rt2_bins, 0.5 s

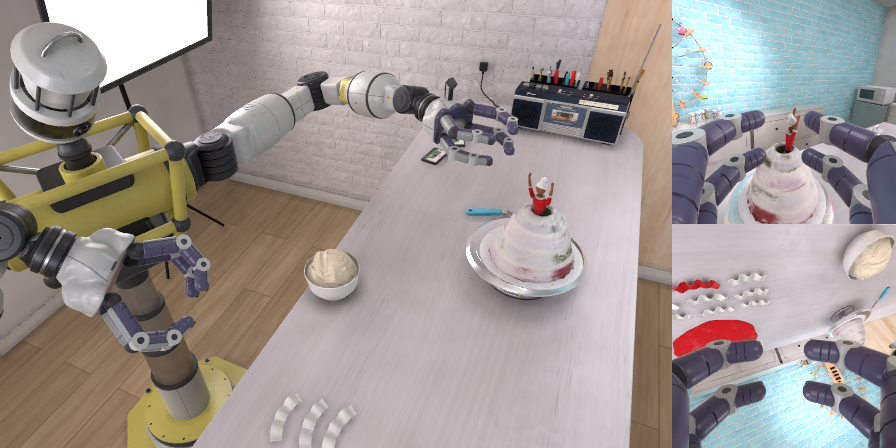R 646 45 328, 44 64 -63, -58 74 35, 49, tips 30 -37 211, 29 37 211, -29 37 210, -29 -37 211. L 653 866 358, 100 -6 0, -6 -100 1, 52, tips 30 39 234, 29 -39 234, -29 -38 234, -29 39 234. Camera 1325 -69 1004, -66 42 -62, 59 81 -7

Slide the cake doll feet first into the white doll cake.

0 128 128 128 128 128 128 194 128 128 128 128 128 128 128 128 128 128 128 128 124 128 131 128 128 128 189 128 128 128 128 128 128 128 128 128 128 128 128
